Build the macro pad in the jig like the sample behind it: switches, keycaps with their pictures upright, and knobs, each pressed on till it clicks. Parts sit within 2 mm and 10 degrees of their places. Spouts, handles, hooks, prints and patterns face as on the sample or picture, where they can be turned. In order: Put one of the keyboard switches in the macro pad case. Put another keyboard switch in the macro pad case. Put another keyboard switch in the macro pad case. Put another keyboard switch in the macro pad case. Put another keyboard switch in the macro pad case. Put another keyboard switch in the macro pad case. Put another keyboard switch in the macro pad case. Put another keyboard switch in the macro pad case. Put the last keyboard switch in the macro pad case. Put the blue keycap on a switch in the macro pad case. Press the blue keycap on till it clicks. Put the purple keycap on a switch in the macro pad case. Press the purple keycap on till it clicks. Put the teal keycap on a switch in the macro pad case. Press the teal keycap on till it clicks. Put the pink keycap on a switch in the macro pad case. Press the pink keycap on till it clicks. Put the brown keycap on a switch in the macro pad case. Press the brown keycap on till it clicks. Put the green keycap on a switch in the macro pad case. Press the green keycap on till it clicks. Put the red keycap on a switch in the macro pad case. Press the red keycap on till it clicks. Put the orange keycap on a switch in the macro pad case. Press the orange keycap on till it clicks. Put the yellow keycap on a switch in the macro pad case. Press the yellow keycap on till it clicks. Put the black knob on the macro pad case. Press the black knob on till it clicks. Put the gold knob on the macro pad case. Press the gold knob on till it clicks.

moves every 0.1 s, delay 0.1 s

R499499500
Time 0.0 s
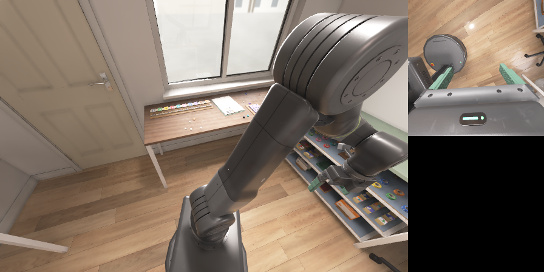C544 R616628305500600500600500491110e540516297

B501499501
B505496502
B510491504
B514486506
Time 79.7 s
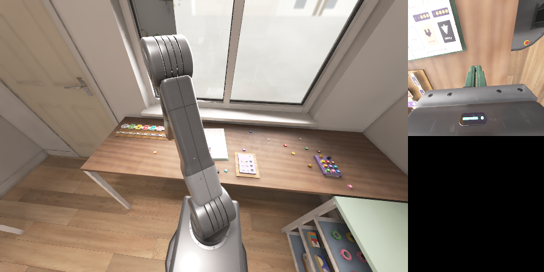C544 R480669374499600500491500400003e480526337

R553500500
R554500500
R554499500
R553499500
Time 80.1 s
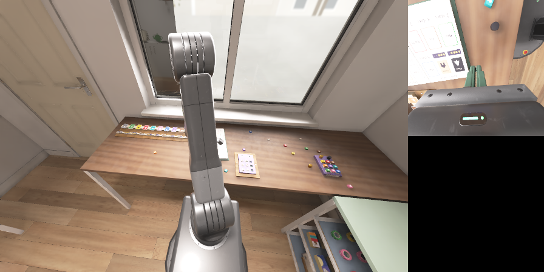C544 R503669374499600500491500400003e494525340

R553500500
R554500501
R554499501
R554499501
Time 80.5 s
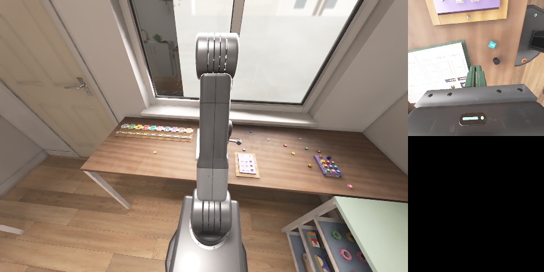C544 R527669374499600500491500400003e509526342

R553500501
R553500500
R553500500
R551500501
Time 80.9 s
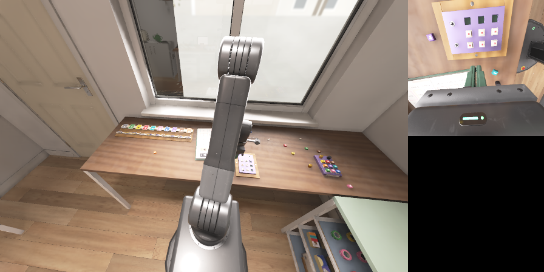C544 R551669375499600500491500400003e524528343

R547502501
R536506500500501499500
R524508500
R512507500
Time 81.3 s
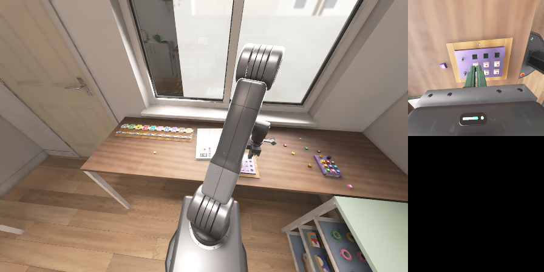C544 R571671375500600500491500400003e536532344

R504505500
hold
hold
hold
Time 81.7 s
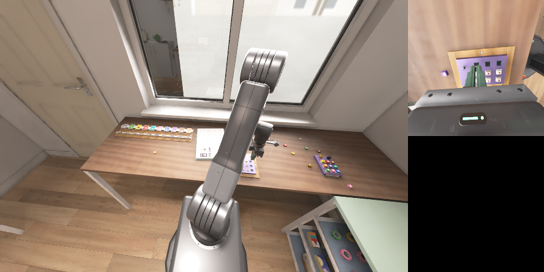C544 R574674375500600500490500400003e539534345

hold
hold
R497499498
hold
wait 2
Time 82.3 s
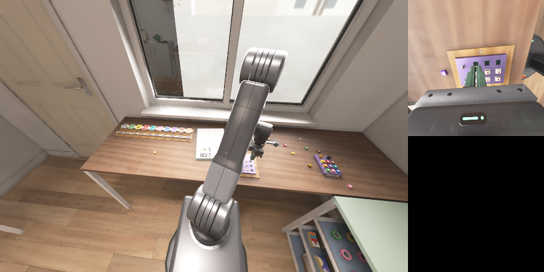C544 R574673375500600500490500400003e539534345

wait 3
R500505500
R500510500
R500511499
R500508499
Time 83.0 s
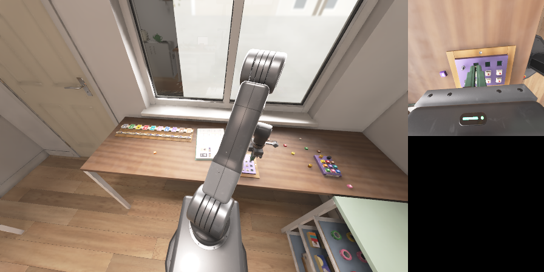C544 R574676375500600500490500400003e539536347

R500506499
R499506499500500500500
R499507499
R499509500
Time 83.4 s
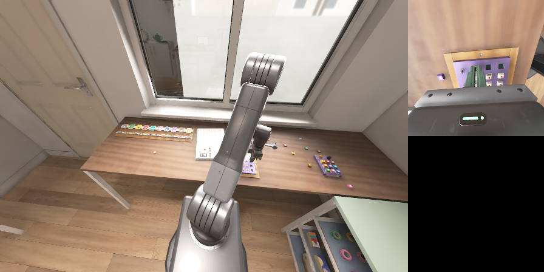C544 R574679375500600500490500400003e541538349

R499512500
R499516500
R499517500
R499516500
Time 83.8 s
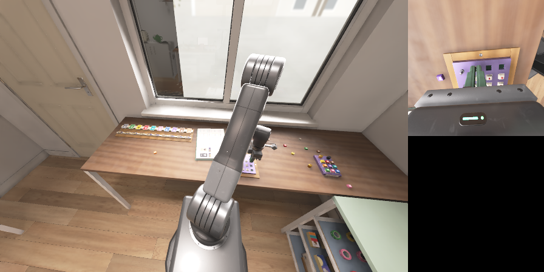C543 R574680376500600501491501400003e542539351

R499509500
R499503500
R499501500
hold
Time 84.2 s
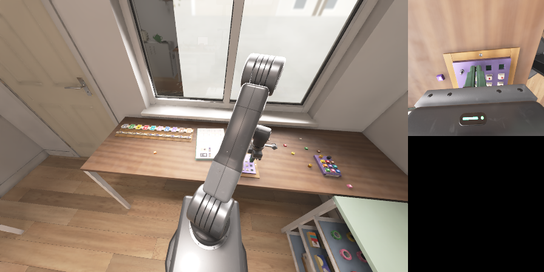C544 R574680375500600500490500400003e541538350

hold
R499501500500500500516
hold
hold
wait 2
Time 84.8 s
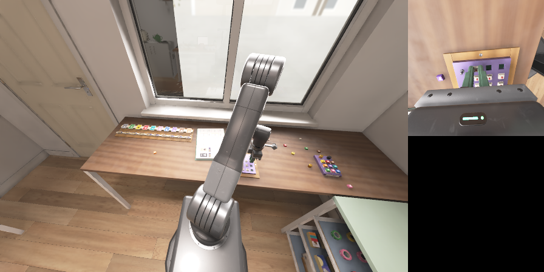C544 R574680375500600500490500400019e541538350

hold
R499496499
R499493499
R499487499
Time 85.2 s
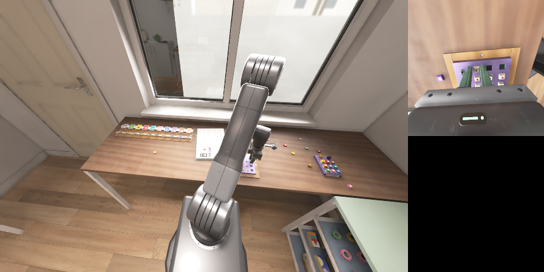C544 R574680375500600500490500400019e541538349

R500480499
R500479499
R499483499
R499489499
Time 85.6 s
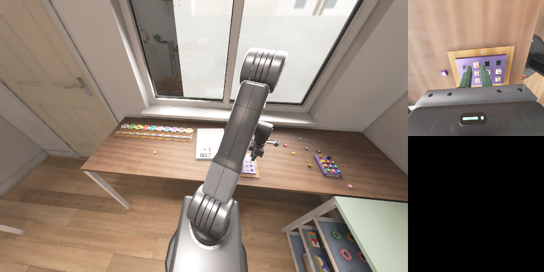C544 R574673375500600500490500400019e538534345

hold
hold
hold
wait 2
B501493500
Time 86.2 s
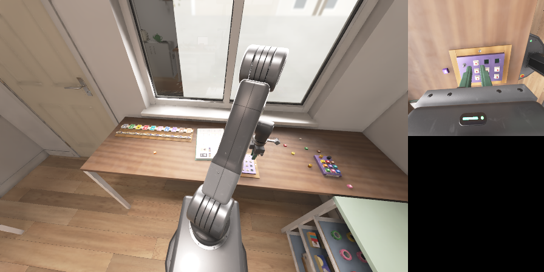C544 R574670375500600500490500400019e537532343

B502480500
B504467499
B506456499
B507447499
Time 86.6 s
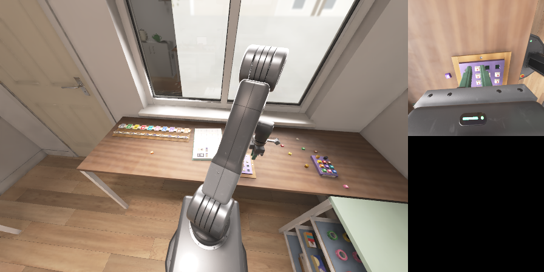C544 R574670375500600500490500400019e538532343

B507442499
B508441499
B508443499
R499499500 B507448499
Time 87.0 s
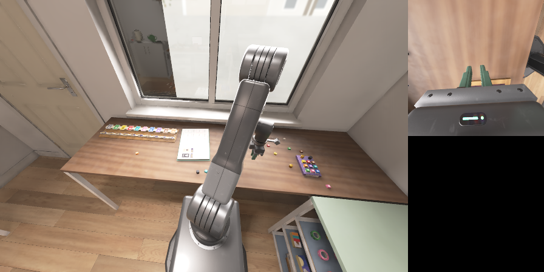C544 R574670375500600500490500400019e537532343

B505456499
B504467500
B502480500
hold
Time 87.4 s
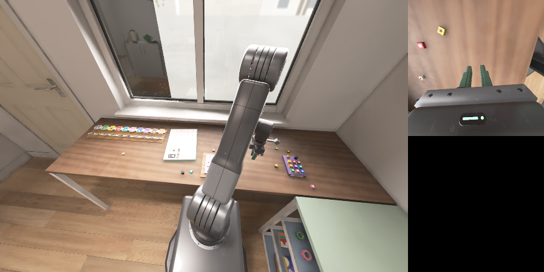C544 R573670375500600500490500400019e537532343

hold
hold
hold
hold
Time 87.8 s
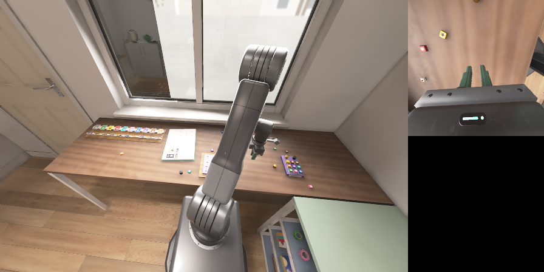C544 R574670375500600500490500400019e538532343

hold
hold
R498499505
R497500513
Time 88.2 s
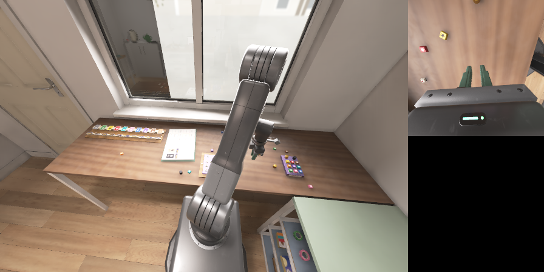C544 R574670375500600500490500400019e537532344

R495501525
R493501537
R491502545
R491502550500499500500
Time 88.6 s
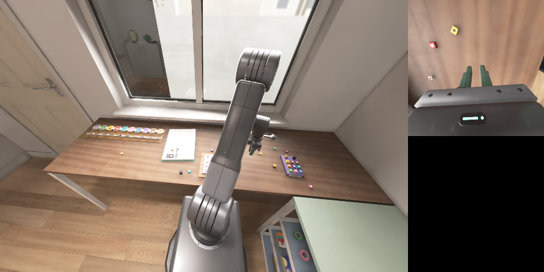C544 R572670386500600500490500400019e536535349

R490502551
R490502550
R491503548
R492504545
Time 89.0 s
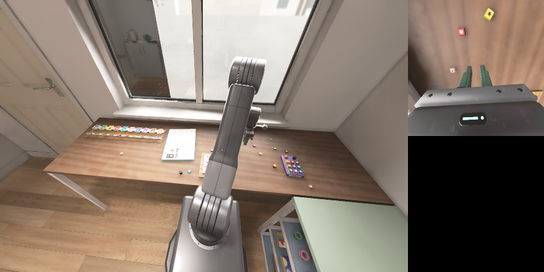C544 R568672409500600499491499400019e532543359

R493507535501499500500
R495510523
R498509511
R499506503
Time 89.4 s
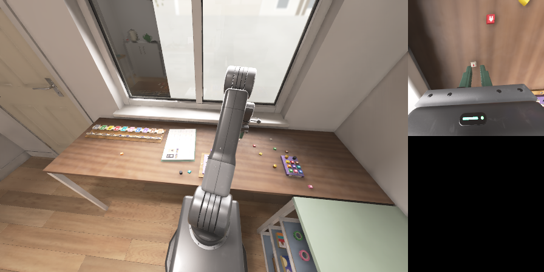C544 R565675425500600499492499400019e530552367

hold
hold
hold
R499504499
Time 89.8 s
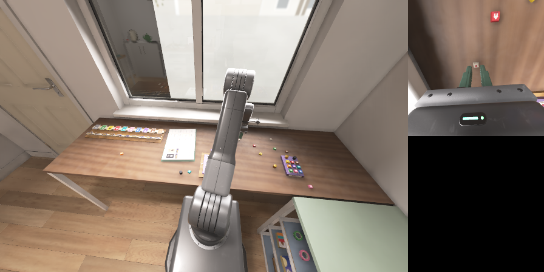C544 R565677426500600500492500400019e530554368

R499508499
R499511499
R498511499
R498508499
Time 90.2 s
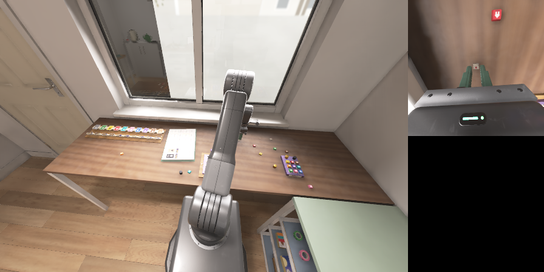C544 R565680426500600500492500400019e531556370

R499505500
hold
hold
R500498499500500500481
